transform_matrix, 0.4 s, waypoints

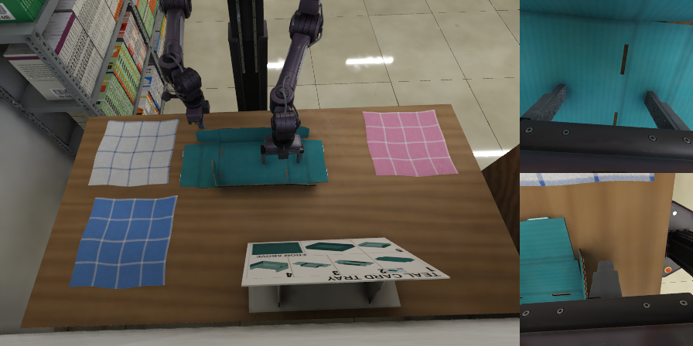R 314 -188 48, 0 0 -100, -100 3 0, 0. L 462 94 15, 0 0 -100, 2 100 0, 110. Base. Camera 964 12 871, -47 0 -88, 5 100 -2
right matrix: -0.025 -1.000 0.002 0.314 -1.000 0.025 -0.005 -0.188 0.005 -0.002 -1.000 0.048; gripper: 0.000
left matrix: -1.000 0.024 0.000 0.462 0.024 1.000 0.000 0.094 0.000 0.000 -1.000 0.015; gripper: 0.110
base: 0.000 0.000 0.000

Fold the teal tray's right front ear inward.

right matrix: -0.026 -1.000 0.002 0.315 -1.000 0.026 -0.003 -0.187 0.003 -0.002 -1.000 0.042
left matrix: -1.000 0.008 -0.004 0.461 0.008 1.000 0.000 0.095 0.004 0.000 -1.000 0.004
